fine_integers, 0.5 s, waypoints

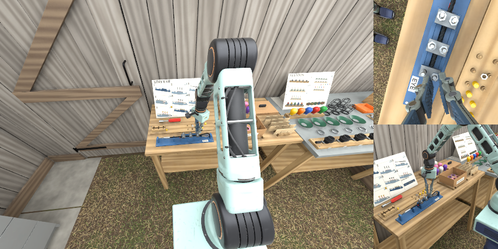R 539 -16 85, 1 0 -100, 84 54 1, 12. Base. Camera -1 126 725, 68 -8 -73, -12 -99 0
53929,-1609,8549,14999,27491,63,1240,0,0,0

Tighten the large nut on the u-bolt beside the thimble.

54258,-1172,8416,5160,30890,28,2765,1,2,0
